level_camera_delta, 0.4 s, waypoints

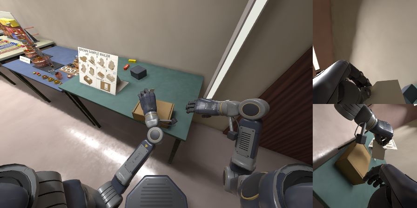R 206 445 323, 0 91 42, -94 -14 30, 65, tips 15 7 124, 21 87 125, 4 87 126, -13 87 121, -27 88 110. L -53 399 419, -32 39 86, 0 91 -41, 0, tips 15 -41 123, 23 -51 126, 4 -53 124, -13 -46 121, -27 -49 109. Base. Head 0 49. Camera 1382, 0 75 66, 100 0 0

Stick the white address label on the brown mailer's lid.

R498500502500500500501t500501500i500499501m500500500l500502500 L498501502500500500500t501487495i498511495m500504498r500500500 B500500500 E499500
